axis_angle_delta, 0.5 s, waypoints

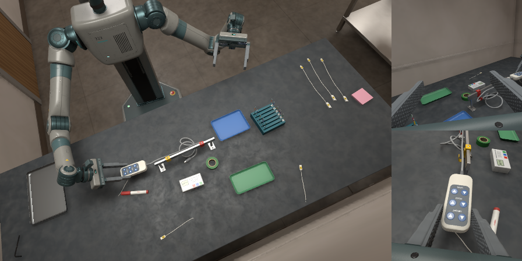R 744 -116 78, -3 73 -68, 100 5 0, 55. L 482 500 298, 90 -44 -7, -44 -90 5, 128. Base. Camera 1170 225 1194, -42 3 -90, 28 95 -10

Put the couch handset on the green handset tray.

right position: -3.0 7.5 18.3; rotation: 0.97 0.21 0.07 2.7; gripper: 4.2
left position: 0.0 0.0 0.0; rotation: 0.79 -0.60 0.11 0.1
